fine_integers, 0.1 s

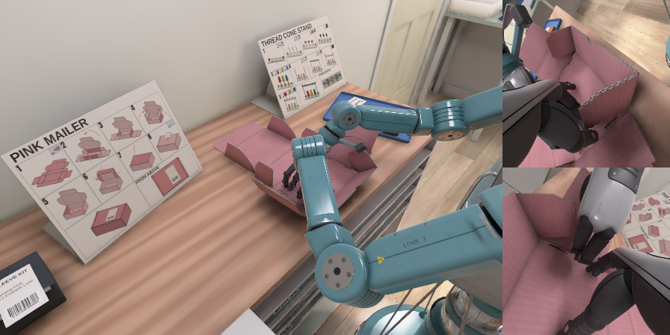R 524 56 16, 2 1 -100, 41 91 2, 96, tips 16 -12 123, 21 104 125, 4 108 125. L 488 125 39, 24 17 -96, -5 98 17, 6, tips 12 -34 123, 17 -53 123, 5 -57 125. Base. Camera 157 703 698, 51 -56 -65, -74 -67 0
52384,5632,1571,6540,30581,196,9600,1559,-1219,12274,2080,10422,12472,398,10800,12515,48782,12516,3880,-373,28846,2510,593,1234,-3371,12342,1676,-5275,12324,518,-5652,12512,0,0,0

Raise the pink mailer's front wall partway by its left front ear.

51979,5338,548,6473,30816,-457,8815,1541,-1218,12346,2092,10596,12449,696,9952,12754,48654,12805,6080,-375,28844,2500,2019,1434,-2871,12442,1876,-6275,12524,418,-6452,12512,12,0,-1
